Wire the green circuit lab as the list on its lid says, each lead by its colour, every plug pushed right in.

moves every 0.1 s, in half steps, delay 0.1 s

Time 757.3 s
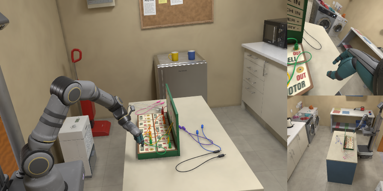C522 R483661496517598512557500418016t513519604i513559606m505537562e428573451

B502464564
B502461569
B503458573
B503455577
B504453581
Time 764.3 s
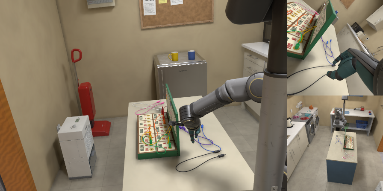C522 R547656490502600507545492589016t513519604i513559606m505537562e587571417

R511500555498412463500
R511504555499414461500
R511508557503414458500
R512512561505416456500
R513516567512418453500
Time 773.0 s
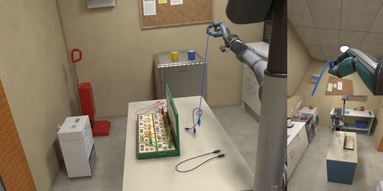C522 R579546548431509572519406530002t513528604i513548606m505538553e603584434

R569494408439482514500t503516495i503484494
R572496403439488514500t503517494
R569496404443494511500
R559496419452498508500i501483493
R545498439465500504500
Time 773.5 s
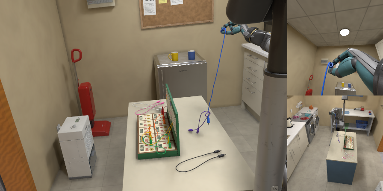C522 R591545530423527557522427565002t513528604i517548606m505538553e606569415

R526500464
Ri500484493
Rt503511496i499489495
Rt503507498i500492497
Rt503508498i501493498
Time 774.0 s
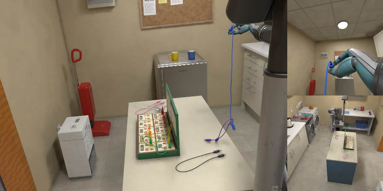C522 R596545523422533554523435573003t513528604i513548606m505538553e605566407

hold
hold
hold
hold
Rt500508497i501491497m500500501
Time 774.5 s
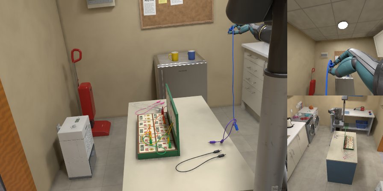C522 R596545523422533554523435573003t515528605i513549606m505538553e605566407

hold
hold
hold
R486500522
R474500544
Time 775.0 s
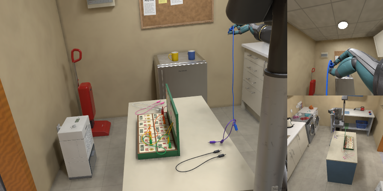C522 R596545523422533554523435573003t514527604i513548606m505538554e605566407

R460500566
R456500578
R454500579
R454500579t500510497
R459500572t500511497i502489496m500500499
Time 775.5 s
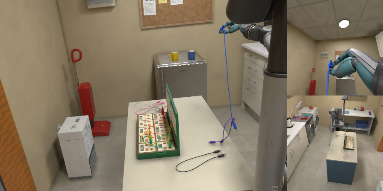C522 R588545536422533553523435573003t514527604i513548606m505538554e606571418

R463502563t500513496i502488495
R467504553t500511497i502489496
R463520538t500509498i501493498
R458536521
R458550497
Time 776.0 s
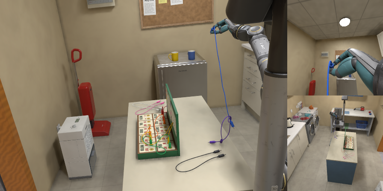C522 R581547547422533554523436573003t513528604i513548606m505538553e605586435

R463558477i501491497m500500501
R465564466t501509497
R468566462
R470566460t502511496i502489496
R475568459t501512496i502487495m500500499
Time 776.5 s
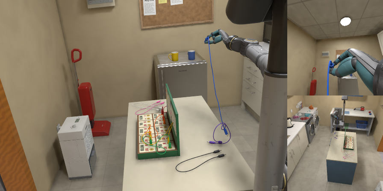C522 R574558543422532554523435572003t513528604i513549606m505538554e602575424

R477566457t501508497i501491497
R479562458t501508498
R481560456i501492498
R483558455
R486556453
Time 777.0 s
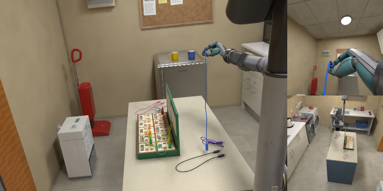C522 R570569536422533554523435573003t513527604i513548606m505538553e601569415

R488556453m500500501
R488554453
R488554453
R488554453
R488554453
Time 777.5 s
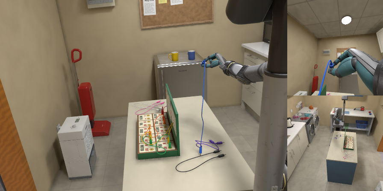C522 R567581526422533554523435573003t513528604i513549606m506538554e600566408

R487554455
R489550458
R493538470
R497522483
hold
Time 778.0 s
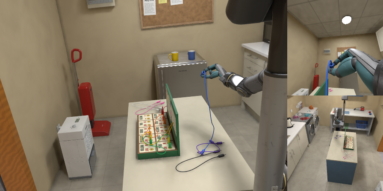C522 R564591518422533554523435573003t513528604i513549606m506538554e599564403

R500502498
hold
hold
hold
hold
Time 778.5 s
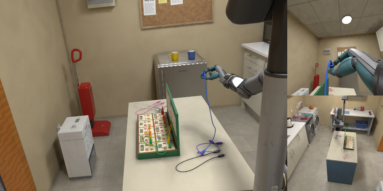C522 R564591518422533554523435573003t513528604i513549606m506538554e599564403

hold
hold
hold
hold
hold
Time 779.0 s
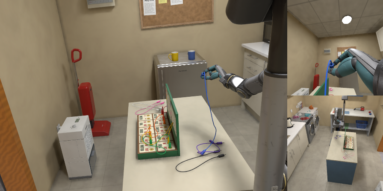C522 R564591518422533554523435573003t513528604i513549606m506538554e599564403

hold
hold
R502512500501498492500
R504526499503494482500
R507548497504488464500
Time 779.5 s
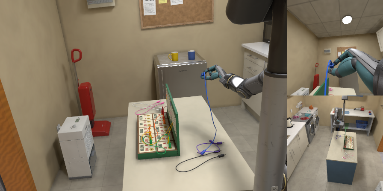C522 R564592518423534554522435573003t513528604i513549606m506538554e599564403

R509562495507480448500
R509570495510474433500
R509574493511470425500
R509572495512470419500
R507568493512470417500
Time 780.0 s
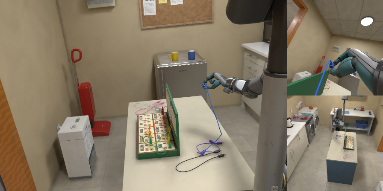C522 R565605516433559546485430569003t513528604i513549606m506538554e601565407

R505566495512470417500
R503564492512468417500t501509497i502490496
R503564494512468417500i502491497
R505566495512468417500
R503570492513468415500
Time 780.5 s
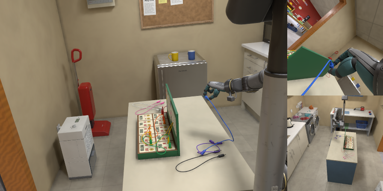C522 R567619515465584541436447556003t513528604i514548606m506538554e600566410

R503574492512470417500t501510497i501490496
R506578491512470419500t501509498i501490497m500500499
R506580491511472425500t501511497i501489496
R505568493508478441500t501512496i502488496
R505552495507484459500t501514495i502486495
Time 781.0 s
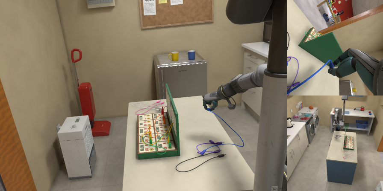C522 R569634513504589545408486537003t513528604i513548606m506538553e597567412

R505534497504492474500t501512496i502488496
R503522496502494486500t501508498i501492497
hold
hold
R500502500500500498500
